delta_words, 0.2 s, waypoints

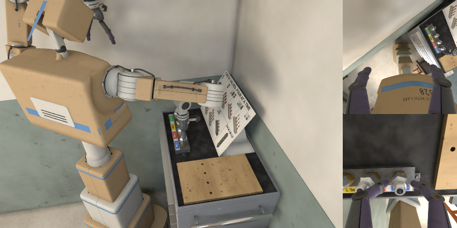R 12 875 877, 0 100 0, 5 0 -100, 48, tips 0 -33 146, 0 32 147. L -365 406 1099, 0 100 0, 91 0 -42, 126, tips 0 75 146, 0 -74 147. Base. Camera 941, -4 63 78, 100 6 0

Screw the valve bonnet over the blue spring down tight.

R near 1 ccw 28 close 1t500499500i500501500 L right 0 tipaway 0 B500500500
